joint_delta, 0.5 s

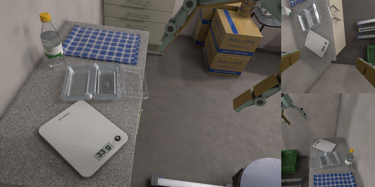R joints -6 22 134 13 -3 99, 696 68 297, 45 4 -89, -86 27 -42, 176. Torso joints 160. Camera 808 385 575, 0 -68 -73, -99 -9 9

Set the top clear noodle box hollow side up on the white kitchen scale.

R580540505444449281500
